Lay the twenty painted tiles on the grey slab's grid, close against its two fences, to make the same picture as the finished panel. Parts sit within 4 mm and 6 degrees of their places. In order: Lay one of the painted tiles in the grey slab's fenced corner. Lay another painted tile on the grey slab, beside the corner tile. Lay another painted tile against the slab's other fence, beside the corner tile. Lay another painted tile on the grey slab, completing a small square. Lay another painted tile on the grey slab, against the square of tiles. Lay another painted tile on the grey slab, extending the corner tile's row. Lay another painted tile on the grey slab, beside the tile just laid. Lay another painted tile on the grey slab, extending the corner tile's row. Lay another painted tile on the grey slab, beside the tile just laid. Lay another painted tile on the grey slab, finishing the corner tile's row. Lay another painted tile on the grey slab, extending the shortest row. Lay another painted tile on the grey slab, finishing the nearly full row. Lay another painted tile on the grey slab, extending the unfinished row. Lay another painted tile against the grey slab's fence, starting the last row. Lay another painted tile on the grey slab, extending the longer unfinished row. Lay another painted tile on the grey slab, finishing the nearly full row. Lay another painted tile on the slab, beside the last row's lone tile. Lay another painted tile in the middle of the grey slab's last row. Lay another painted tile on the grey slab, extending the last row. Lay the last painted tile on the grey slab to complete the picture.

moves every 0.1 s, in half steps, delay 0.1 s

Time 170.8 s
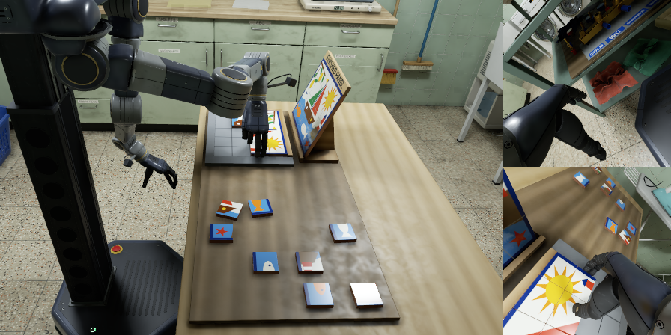C536 R515674508499598520506520402065t515507624i524587625m506587626r490541564l478540558e493606453 L421765566500600500400500495096t515512623i521394624m504394625r487393622l472396602e413657522

Rl501500501
hold
Ri499498500r500499501
R498498494m500498499
R499492486
R501474484496498500500
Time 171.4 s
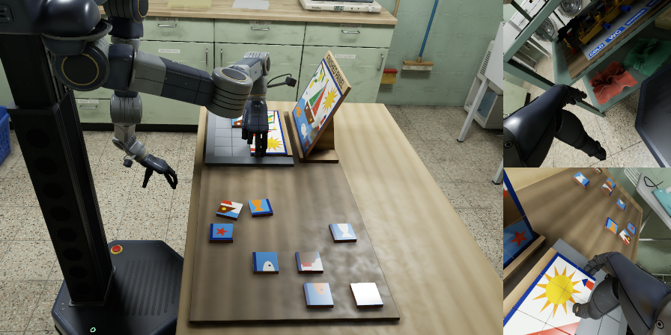C536 R515673507499598520506520402064t515507624i523586625m506586625r490540566l479540559e493606451 L421765566500600500400500495096t515512623i521394624m504394625r487393622l472396602e413657522

R505456480492496499500m500501500
R517462461488486497500i501501500e509472479
R528478434484476497500e511470459
R540490408482466497500e510472439
